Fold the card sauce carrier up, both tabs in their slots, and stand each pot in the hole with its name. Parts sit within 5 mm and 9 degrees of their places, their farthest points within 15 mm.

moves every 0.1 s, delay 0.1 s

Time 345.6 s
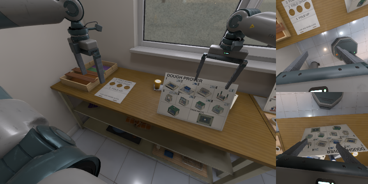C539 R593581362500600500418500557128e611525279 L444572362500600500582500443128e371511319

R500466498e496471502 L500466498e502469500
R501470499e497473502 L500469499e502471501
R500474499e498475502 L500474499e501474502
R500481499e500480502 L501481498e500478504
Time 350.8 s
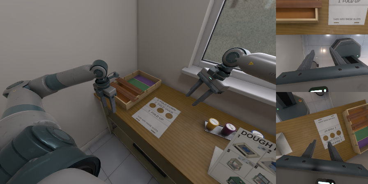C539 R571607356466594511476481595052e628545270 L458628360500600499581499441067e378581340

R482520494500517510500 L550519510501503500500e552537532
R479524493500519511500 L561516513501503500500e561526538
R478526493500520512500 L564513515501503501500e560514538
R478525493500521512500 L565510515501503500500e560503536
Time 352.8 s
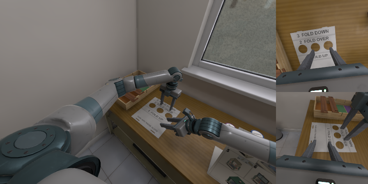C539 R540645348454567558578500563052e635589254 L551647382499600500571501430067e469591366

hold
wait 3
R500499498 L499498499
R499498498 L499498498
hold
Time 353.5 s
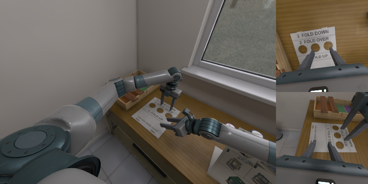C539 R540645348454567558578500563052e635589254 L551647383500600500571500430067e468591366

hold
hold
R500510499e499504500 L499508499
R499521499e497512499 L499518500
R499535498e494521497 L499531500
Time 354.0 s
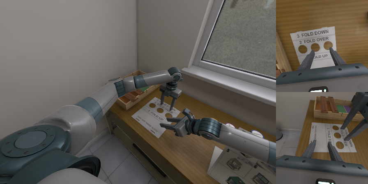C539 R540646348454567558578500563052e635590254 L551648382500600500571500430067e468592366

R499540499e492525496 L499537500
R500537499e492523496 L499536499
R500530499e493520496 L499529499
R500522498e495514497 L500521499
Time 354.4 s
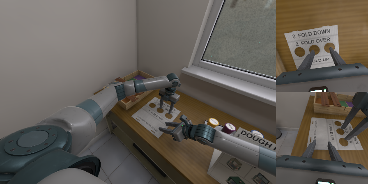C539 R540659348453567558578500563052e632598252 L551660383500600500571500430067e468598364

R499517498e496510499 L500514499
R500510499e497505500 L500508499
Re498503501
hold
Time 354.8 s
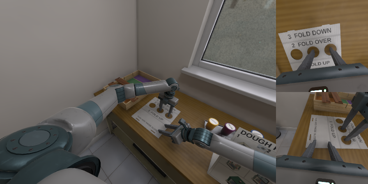C539 R540663348453566559578500563052e632601252 L551665383500600500571500430067e468600364

hold
R501509498 L500499499500500500460
L500499499500500500460
L500499500500500500460
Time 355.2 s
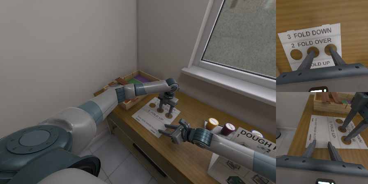C539 R540663349453565559578500563052e632601252 L551666383500600500571500430060e468600364

hold
hold
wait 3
R501511498 L500496500504500495500
R501514498 L500492499509500491500
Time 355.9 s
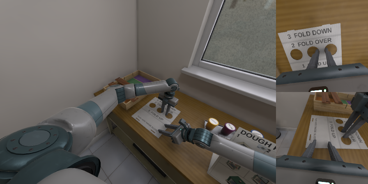C539 R540663349452565559578500563052e632601252 L551665383500600500571500430028e468600364

L499487499514500486500
L498484499517500483500
L497483498519500481500
L496482496521500479500
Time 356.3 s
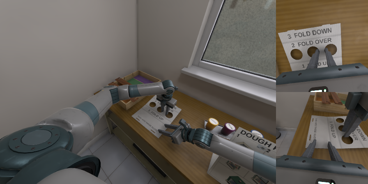C539 R540663349452565559578500563052e632601252 L551661383517597518572501430028e453603364

L495481495522500478500e449512491
L493480493522500478490e451513488
L493481492520501480500
L492483492518501482500
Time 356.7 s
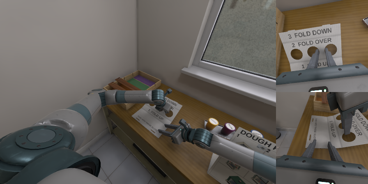C539 R540663349452565559578500563052e632601252 L550656382538583540572501430028e440606362

L492485492515501484500
L492487491514500485500
L492488491513500486500
L492490491513501487500
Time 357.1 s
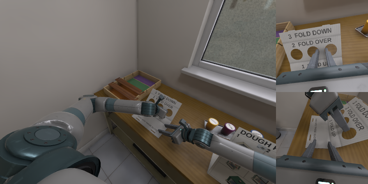C539 R540663349452565559578500563052e632601252 L547650379555561557572500430027e425614354

L492492492511501489500
L494494493509501492500
L496496495505500495500
L498498497502500498519e496500499
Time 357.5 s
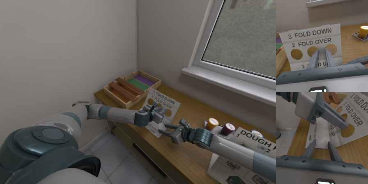C539 R540663349452565559578500563052e632601252 L545648377562546564572500430027e420618349

hold
hold
hold
hold
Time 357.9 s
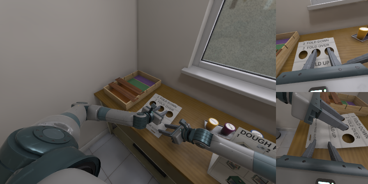C539 R540663349452565559578500563052e632601252 L544647376563543564571500430046e419618349

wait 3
L500500501
L501501502
hold
hold
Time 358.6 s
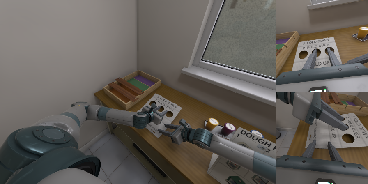C539 R540663349452565559578500563052e632601252 L545647377563544564572500430046e419618349

hold
hold
L502498503496496500461
L506497506491491500500
L511495511485484500500
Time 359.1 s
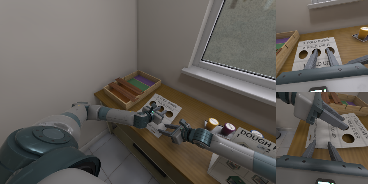C539 R540663349452565559578500563052e632601252 L545647378560546565574497433008e422619350

L514494514481479500500
L515493516478475500500
L516493516477473500500
L516492515476472500500e568500508
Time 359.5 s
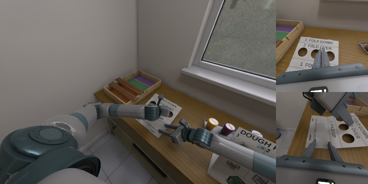C539 R540663349452565559578500563052e632601252 L550645383542562566589484458004e440622352

L517492514476472500500e568495507
L517493515476472500500
L518496516475473500500
L519498518475473500500
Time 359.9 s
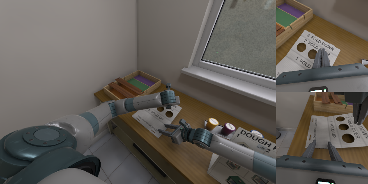C539 R540663349452565559578500563052e632601252 L556643388521581555597477496004e463620354

L520500520476473500500
L521503521476472500500
L521504522477473500500
L521504522477473499500
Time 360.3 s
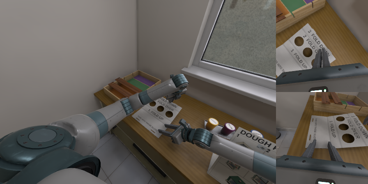C539 R540663349452565559578500563052e632601252 L563644395506594533592482535004e484613353

L521503521478475499500
L519505519480477499500
L517508517483479500500
L513514514487483500500
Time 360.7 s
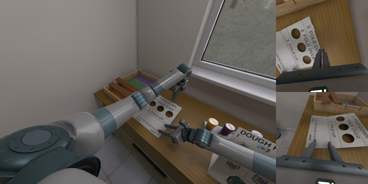C539 R540663349452565559578500563052e632601252 L570646402500600508578495562004e501600352

L507525509492488499500
L502533504496494499500
L498533502
L498525501
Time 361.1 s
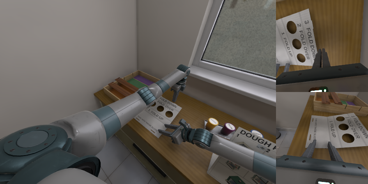C539 R540663349452565559578500563052e632601252 L572655403500600499571501571004e507596350

hold
hold
hold
hold
L499500500
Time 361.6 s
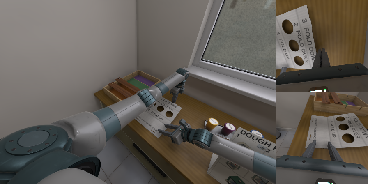C539 R540663349452565559578500563052e632601252 L572659404500600500571500571004e507598350

hold
hold
L498500500
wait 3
L496501497
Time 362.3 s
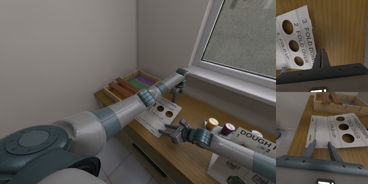C539 R540663349452565559578500563052e632601252 L572659404500600500571500571004e506598350

L493501495
L492495494
L492486494
L492476494e491499506
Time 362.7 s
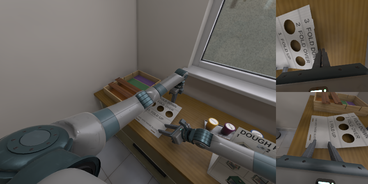C539 R540663349452565559578500563052e632601252 L570658402500600500571500571004e504601350

L491473492e490498507
L489470490
L487469488
L485467486
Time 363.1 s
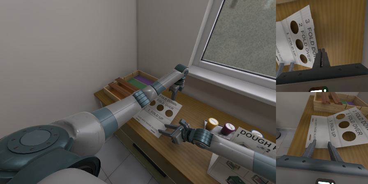C539 R540663349452565559578500563052e632601252 L567648399500600500571499571004e500602352

L483466484e481495512
L481465481e468484522
L478464478500500500506e459475529
L475466475e457471529
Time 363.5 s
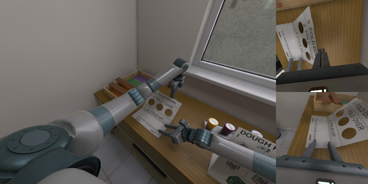C539 R540663349452565559578500563052e632601252 L561635393500600501571499571005e489599358

L473468473499500500528e460471525
L474474473498500501500e464476519
L474482473498500501536e468483514
L473488473e467485512
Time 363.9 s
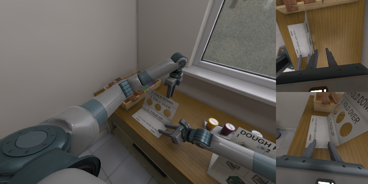C539 R540663349452565559578500563052e632601252 L552625384500600501571499571061e475591366

L471494471499500500540e464486511
L470499471499500499535e460483511
L470504470500500499531e456482510
L467510467503500496500e449481508
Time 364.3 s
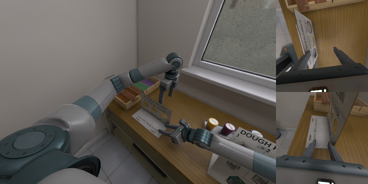C539 R540663349452565559578500563052e632601252 L542624374501600502570498571127e461586370

L465516463506500494500e443480506
L464523462507500492500e442493500
L467528466508501491500
L474533472507501492500
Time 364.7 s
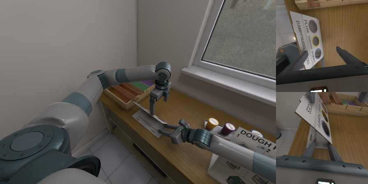C539 R540663349452565559577500563051e632602252 L530631362510599511569485570127e442582371

L480536479506501493500e467526488
L486536485504500495500e476528488
L491536490503500496500
L495533494
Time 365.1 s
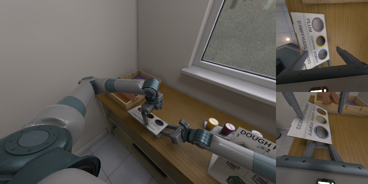C539 R540663349452565559578500563051e632602252 L524643357518597518568475569127e432591367

L497531497
L500528500499500501500
L502527501497500503500
L503525503494500507500
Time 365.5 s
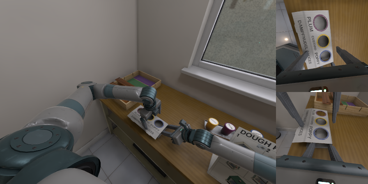C539 R540663349452564560577499563051e632602252 L524650356518597518568475569126e430595365

L504524504490500510500
L504523504488500512500e525501504
L504521504488500511500e525497505
L505516505493500507500e518496504
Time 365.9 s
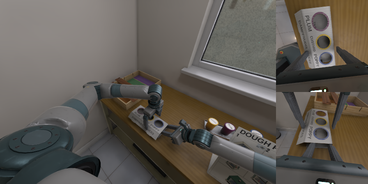C539 R540663349452564560577500563051e632602252 L525656357504600504571494571127e437596367

L506512507
L508509508
L508507509503500497471
L508505509
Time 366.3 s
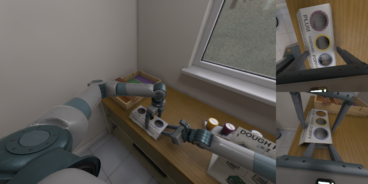C539 R540663349451564559577500563051e633602252 L526658358497600498571504571128e444594368

hold
hold
hold
hold
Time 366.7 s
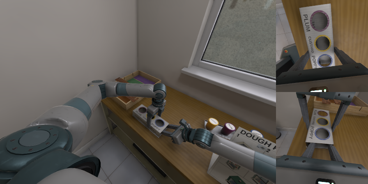C539 R540663349452565559577500563052e632601252 L527658359499600500571501571105e444594368

R501506498 L502502501500499499490
R502497497
R509485488e510485496
R517472478498501498460e520475487
R524459469499501499460e528467477
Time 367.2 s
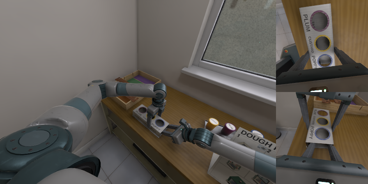C539 R541662348453566558578500563052e633600251 L527658358499600499571501570104e444594367

R521457466500500500460
R503463464502500502490
R482475465504501504500
R466487486506502505500e490531494 L500502499499500499490
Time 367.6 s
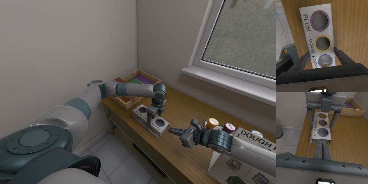C539 R547649337454566559578500562004e642591242 L527659359500600501570500571103e443594367

R464495509507502505500e479533511
R469501523e478524521 L500502499499500500500
R477507522e480517520
R486510514e487512512
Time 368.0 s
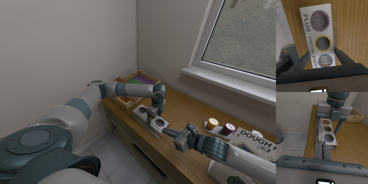C539 R535646337451559564580500561004e635603245 L527659359500600501570499571102e443594367

R494513506e492510504
R498514501e496509499
R500514499e498508497
R500511499e498507497 L501504500
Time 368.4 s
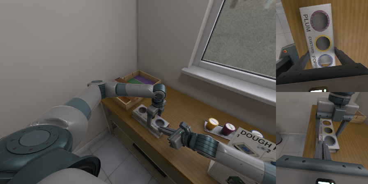C539 R533650340451559564580500561004e633606246 L527659359500600501570499571102e443594367

R500510499e498505498
R501510499e499503499 L500504500
Re499502500
hold
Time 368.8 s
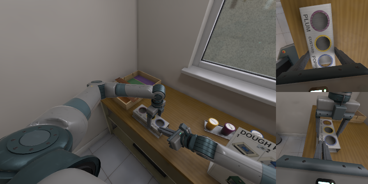C539 R532651341450557565579499561004e633607245 L527659360501600502571498571102e442595367

R502509499498501499500
hold
hold
L500500500500500500500
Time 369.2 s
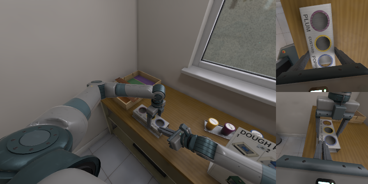C539 R532651341450557566579500561005e633608245 L527659360501600502570497571102e442595367

hold
hold
hold
L500499499500500500500
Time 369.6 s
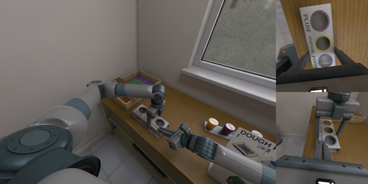C539 R532651340450557565579500561005e633608245 L527659359502600503570497571102e442595367

hold
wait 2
L500499500500500500515
hold
hold
